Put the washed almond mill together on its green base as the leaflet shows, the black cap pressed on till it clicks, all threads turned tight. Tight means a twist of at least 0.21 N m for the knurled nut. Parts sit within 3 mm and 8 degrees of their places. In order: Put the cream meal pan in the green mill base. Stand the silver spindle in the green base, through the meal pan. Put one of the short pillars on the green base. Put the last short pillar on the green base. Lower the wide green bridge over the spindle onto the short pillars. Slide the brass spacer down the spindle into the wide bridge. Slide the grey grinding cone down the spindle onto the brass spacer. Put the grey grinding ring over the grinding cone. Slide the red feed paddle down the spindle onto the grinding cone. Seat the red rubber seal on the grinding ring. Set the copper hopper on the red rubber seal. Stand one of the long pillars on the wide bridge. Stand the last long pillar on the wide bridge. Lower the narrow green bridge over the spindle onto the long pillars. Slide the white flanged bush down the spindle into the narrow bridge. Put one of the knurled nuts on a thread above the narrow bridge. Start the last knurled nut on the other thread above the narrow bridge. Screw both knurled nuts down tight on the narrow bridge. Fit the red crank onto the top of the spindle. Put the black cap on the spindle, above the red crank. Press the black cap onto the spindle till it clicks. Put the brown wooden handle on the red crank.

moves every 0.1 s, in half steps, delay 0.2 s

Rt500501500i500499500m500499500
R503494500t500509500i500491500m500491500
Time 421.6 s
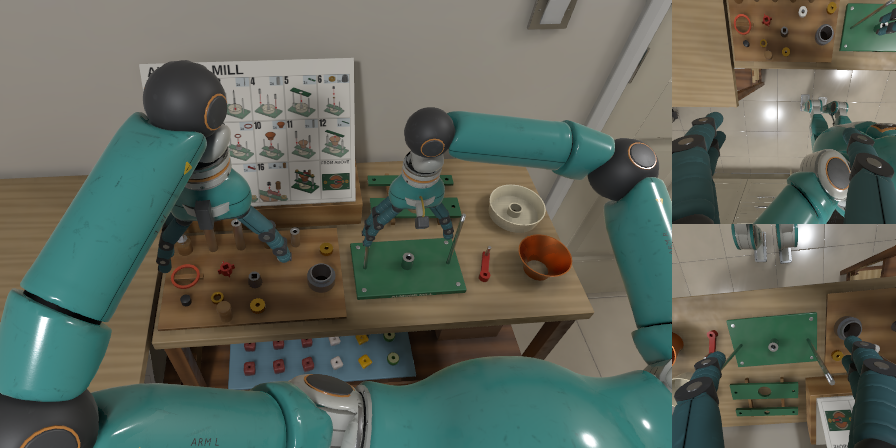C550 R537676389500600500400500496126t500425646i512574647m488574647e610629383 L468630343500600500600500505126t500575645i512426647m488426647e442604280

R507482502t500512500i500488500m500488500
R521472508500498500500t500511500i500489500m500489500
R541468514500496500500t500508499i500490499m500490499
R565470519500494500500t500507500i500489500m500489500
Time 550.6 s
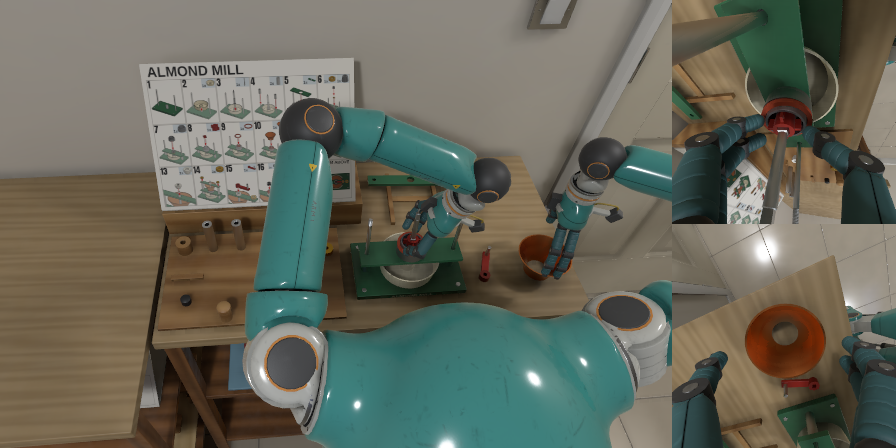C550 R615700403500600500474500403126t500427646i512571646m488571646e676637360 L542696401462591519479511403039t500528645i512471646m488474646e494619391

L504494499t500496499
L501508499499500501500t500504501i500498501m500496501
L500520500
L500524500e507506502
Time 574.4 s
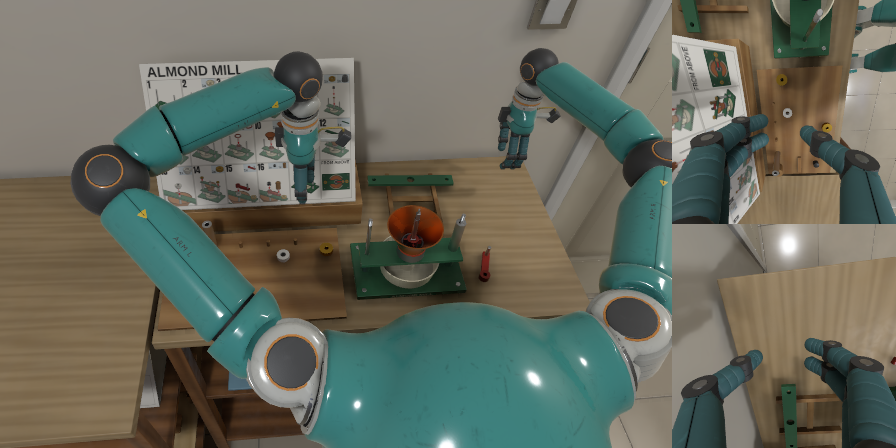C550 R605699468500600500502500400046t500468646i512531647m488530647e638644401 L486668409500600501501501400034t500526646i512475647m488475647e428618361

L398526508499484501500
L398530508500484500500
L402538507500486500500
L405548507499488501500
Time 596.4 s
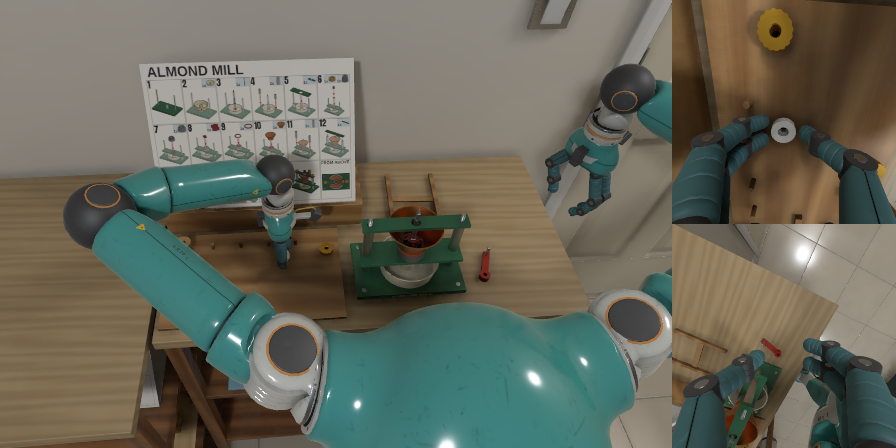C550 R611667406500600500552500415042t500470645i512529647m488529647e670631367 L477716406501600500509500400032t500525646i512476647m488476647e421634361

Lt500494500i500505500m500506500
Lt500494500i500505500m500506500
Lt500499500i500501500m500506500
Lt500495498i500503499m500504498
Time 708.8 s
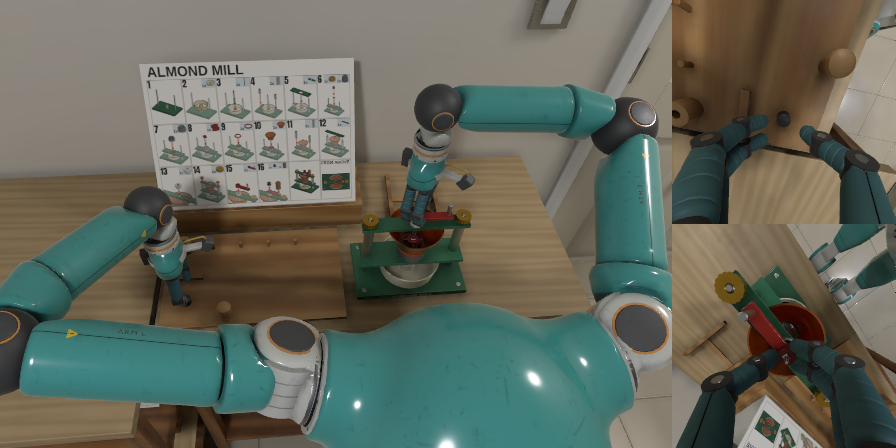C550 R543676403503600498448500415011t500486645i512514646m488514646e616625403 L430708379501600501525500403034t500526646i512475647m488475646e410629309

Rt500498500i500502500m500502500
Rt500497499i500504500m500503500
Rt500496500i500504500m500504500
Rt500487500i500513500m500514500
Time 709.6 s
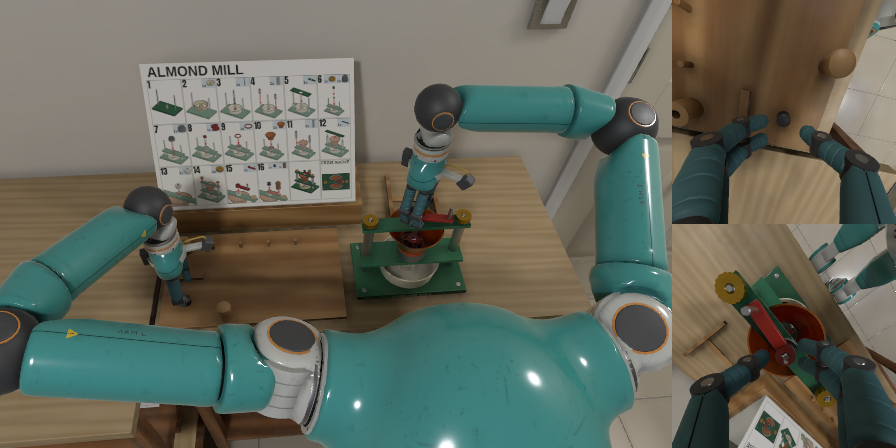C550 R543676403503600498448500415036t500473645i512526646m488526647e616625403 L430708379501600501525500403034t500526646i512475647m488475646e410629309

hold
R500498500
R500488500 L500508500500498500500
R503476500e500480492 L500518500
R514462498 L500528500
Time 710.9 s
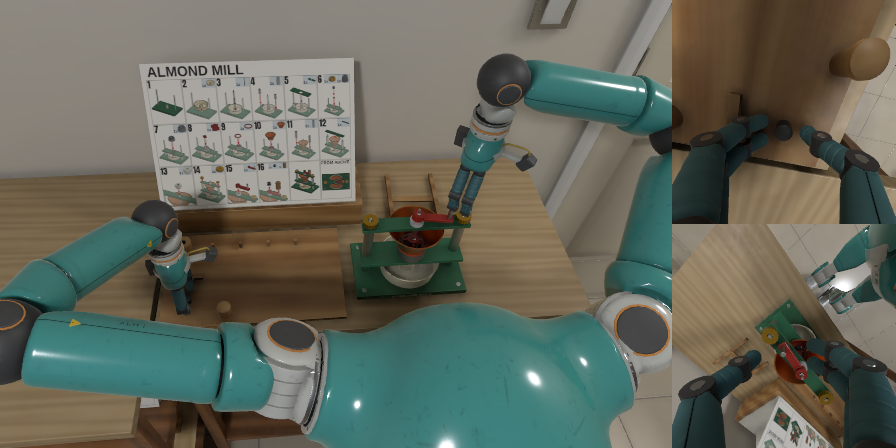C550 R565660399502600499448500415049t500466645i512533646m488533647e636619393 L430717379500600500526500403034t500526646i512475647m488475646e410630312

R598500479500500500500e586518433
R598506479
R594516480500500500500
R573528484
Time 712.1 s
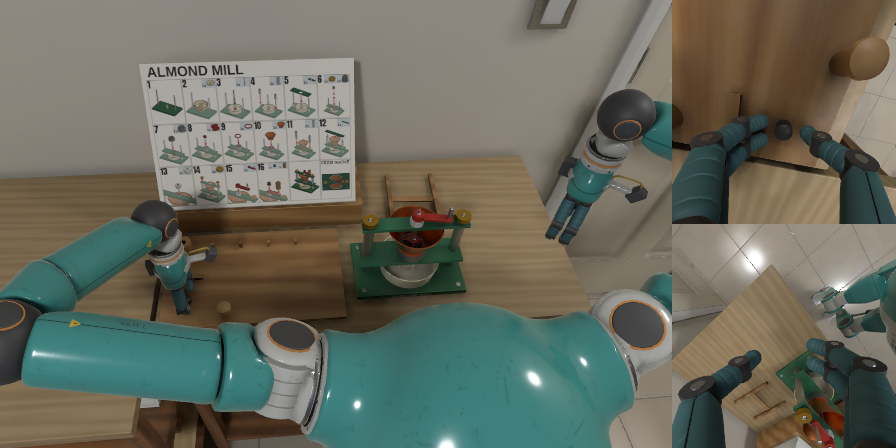C550 R604667390500600500448500415049t500466645i512533646m488533647e671628363 L430717379500600500526500403034t500526646i512475647m488475646e410630312

hold
Lt500495500i500505500
Lt500495500i500505500m500505500
Lt500495500i500505500m500505500
Lt500495500i500505500
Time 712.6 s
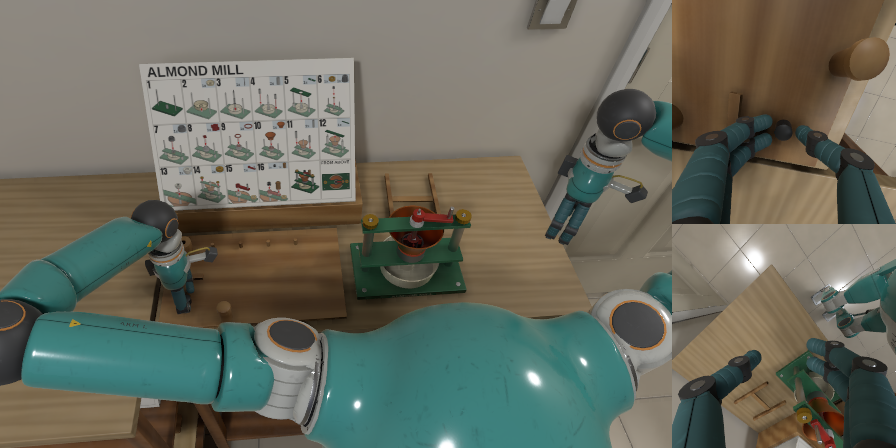C550 R604667390500600500448500415049t500466645i512533646m488533647e671628363 L430717379500600500526500403025t500521646i512480647m488479646e410630312

Lt500495500i500505500m500505500
Lt500495500i500505500m500505500
Lt500497500i500505500m500505500
Lt500495498i500504499m500503499
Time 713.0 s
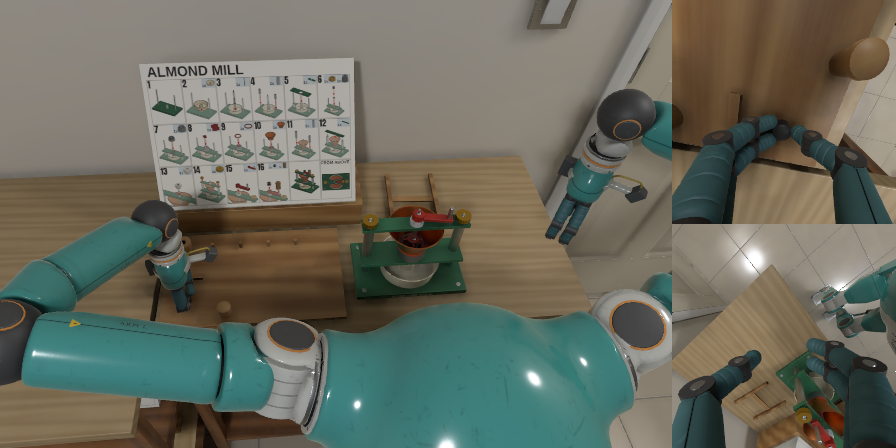C550 R604667390500600500448500415049t500466645i512533646m488533647e671628363 L430717379500600500526500403014t500516646i512485647m488484647e410630312

Lt500485493i500511495m500511495
Lt500476486i500518491m500518491
L500494500t500474485i500520490m500520490
L500480500m500520491
L508464500t500476487
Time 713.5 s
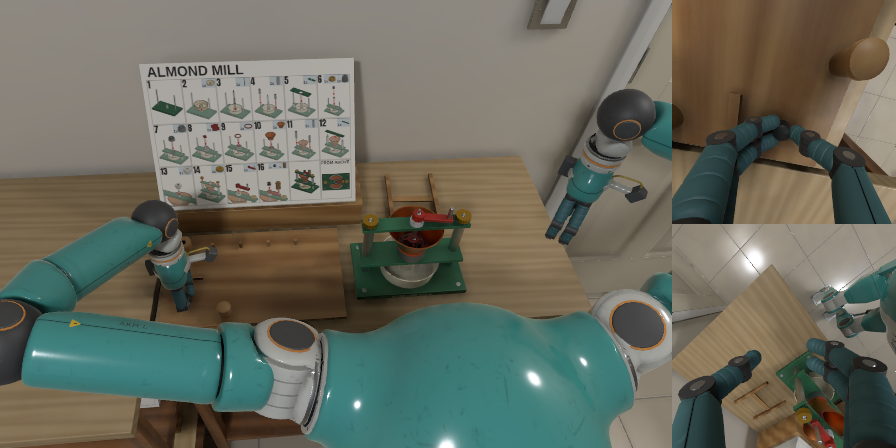C550 R604667390500600500448500415049t500466645i512533646m488533647e671628363 L430717379500600500526500403009t500513645i512488646m488487646e410630312

L523448504500504500500
L539436507500508500500
L558430512499510499500
L575430515499512499500
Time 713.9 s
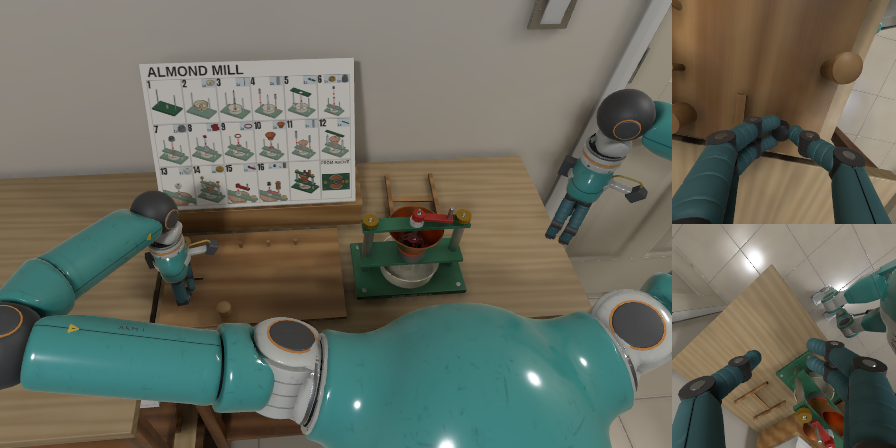C550 R604667390500600500448500415049t500466645i512533646m488533647e671628363 L432709379500600500525500403008t500512644i512488646m488486646e410629311

L583434518500514500500
L586440518500516500500
L591444518500518500500
L593448520499518499500
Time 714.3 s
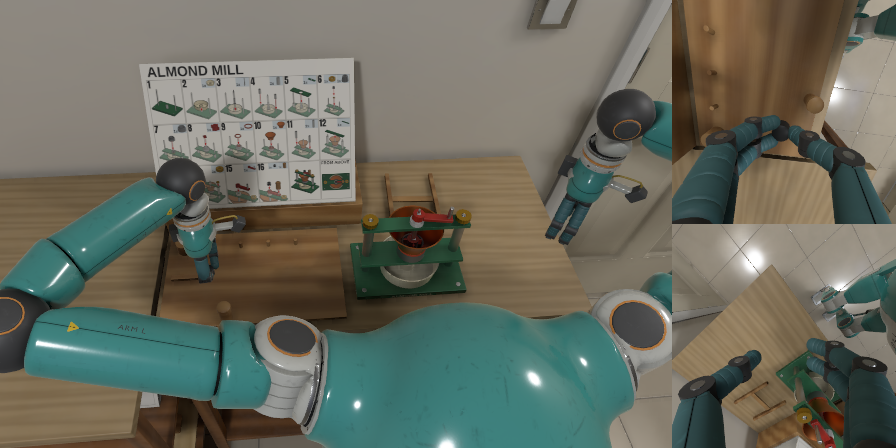C550 R604667390500600500448500415049t500466645i512533646m488533647e671628363 L447694382500600500516500401008t500512644i512488646m488486646e409631318

L593450520499520499500e517510602
L594452518500520500500e528502606
L594454518500520500500e541496607
L597456519500520500500e551492606
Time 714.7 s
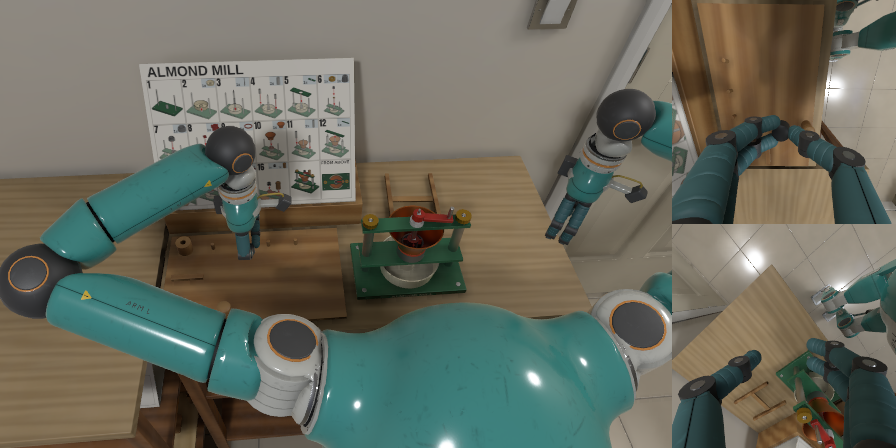C550 R604667390500600500448500415049t500466645i512533646m488533647e671628363 L467683386501600500502500400008t500512644i512488646m488486646e411634338

L598458520500522500500e559488601
L598462520500522500500e571486596
L598462520499520499500e579482587
L600464521500518497500m500521490e583468570
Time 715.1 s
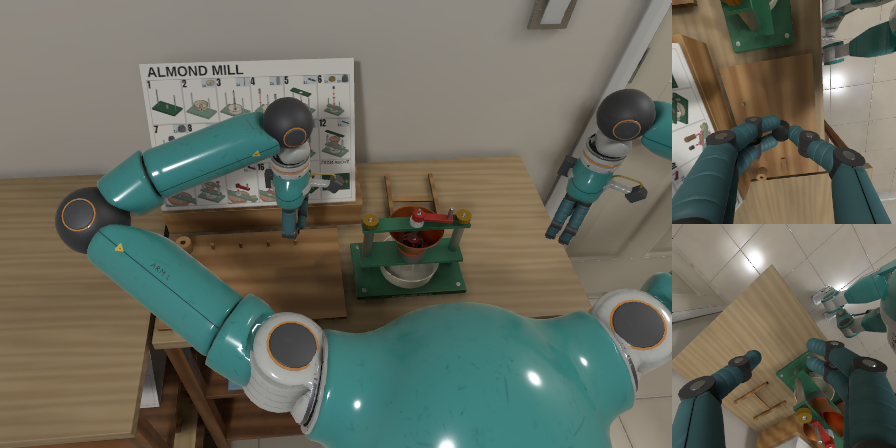C550 R604667390500600500448500415049t500466645i512533646m488533647e671628363 L488673390500600500487500401008t500512644i512488646m488486646e422633361

L600466521501518499500e586458556
L600468519501518499500e589464551
L603472519500516500500e592462542
L601476520500514500500e591462532
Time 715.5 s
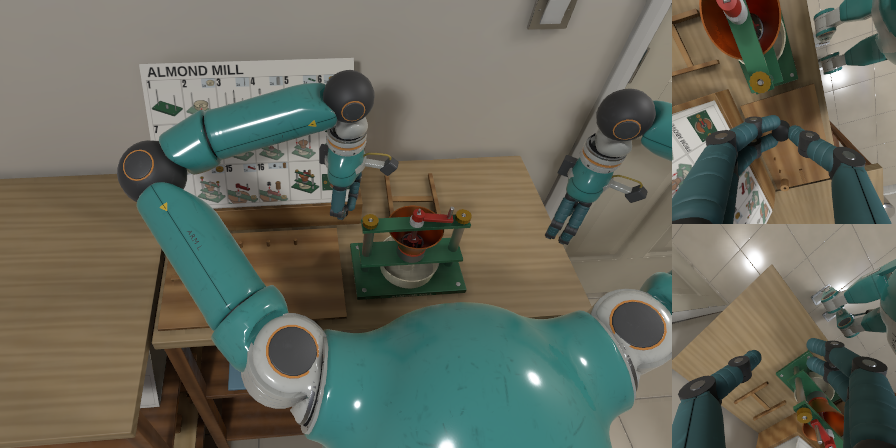C550 R604667390500600500448500415049t500466645i512533646m488533647e671628363 L510665395500600500472500404008t500512644i512488646m488486646e440626378

L598482520501512499500e590474528
L589492518501510499500e583486524
L572508515501508499500e567496519
L548518510501506499500
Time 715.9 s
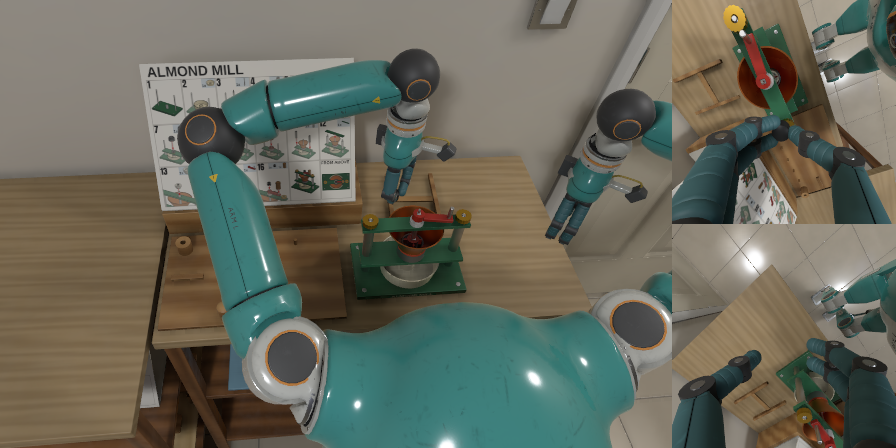C550 R604667390500600500448500415049t500466645i512533646m488533647e671628363 L532659399500600499462500408008t500512644i512488646m488486646e461619386

L521524505
L504522502
L500512500
L500502500
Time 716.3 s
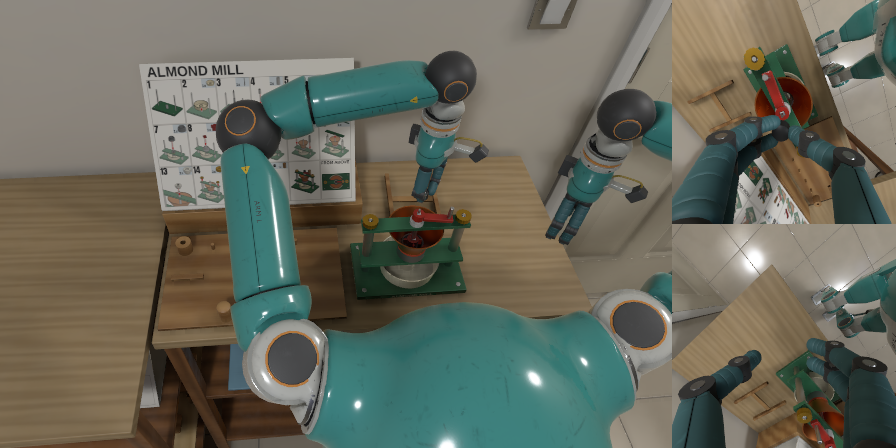C550 R604667390500600500448500415049t500466645i512533646m488533647e671628363 L543663402500600500458500409008t500512644i512488646m488486646e471619389

hold
hold
L499510499504500499500
L499520499507500499500
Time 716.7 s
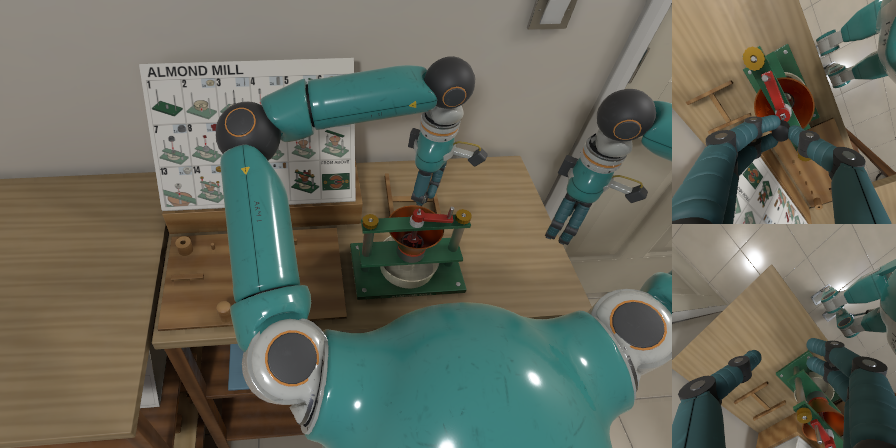C550 R604667390500600500448500415049t500466645i512533646m488533647e671628363 L543664402501600500458500409008t500512644i512488646m488486646e471620390

L499526499509500497500
L500530497509500497500t500477488i500520490
L500530497
L500524500
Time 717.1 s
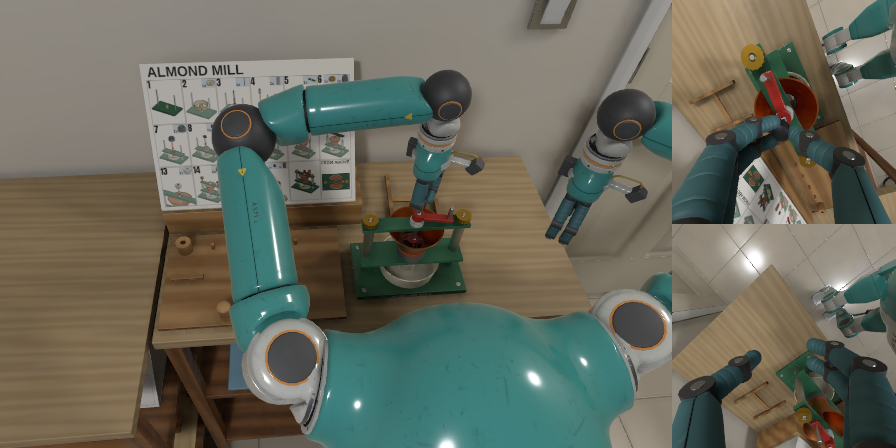C550 R604667390500600500448500415049t500466645i512533646m488533647e671628363 L543668401502600505458506409008t500512644i512488646m488486646e469621390

L500514500
L500506500
hold
hold
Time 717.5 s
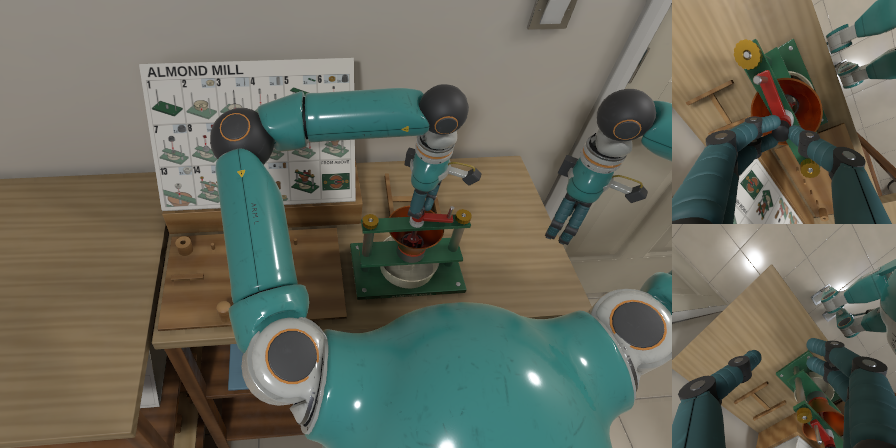C550 R604667390500600500448500415049t500466645i512533646m488533647e671628363 L543672401502600506458507410008t500512644i512488646m488487646e468623391

L500510500
L500516500
L500522500500500500500
L500520500
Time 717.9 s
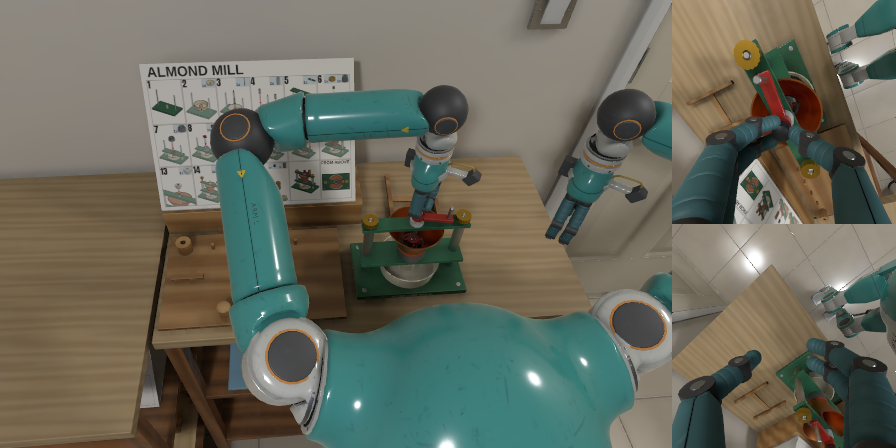C550 R604667390500600500448500415049t500466645i512533646m488533647e671628363 L543673401503600507458507410008t500512644i512488645m488487646e468624391

L499518501i500518492
L499516501
L499508501t500476487m500518493
L497498500
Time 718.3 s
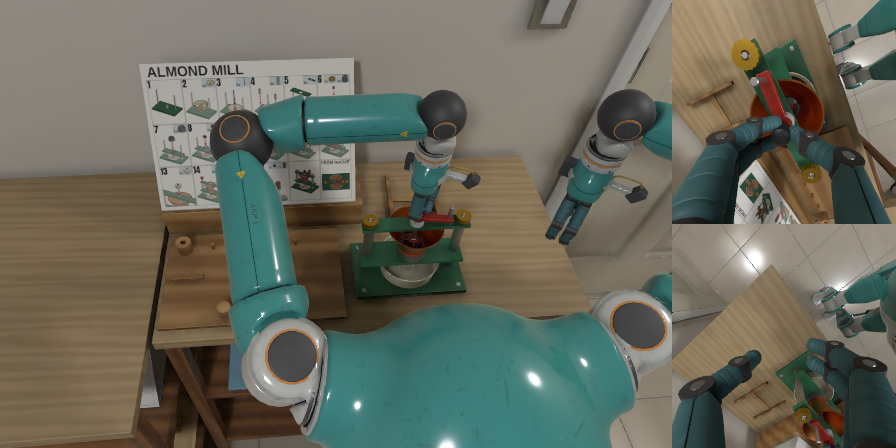C550 R604667390500600500448500415049t500466645i512533646m488533647e671628363 L543674401503600508458508410006t500512644i512489645m488488645e468625391

L499488499
L500482500
L500484500e500486494
Li500519491m500520490
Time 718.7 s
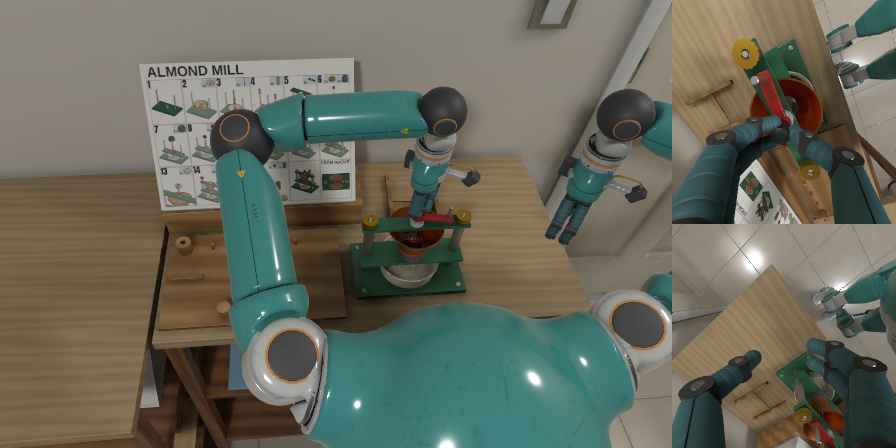C550 R604667390500600500448500415049t500466645i512533646m488533647e671628363 L543673401502600507458507410006t500512644i512489645m488488646e468624391

hold
hold
hold
L500492500
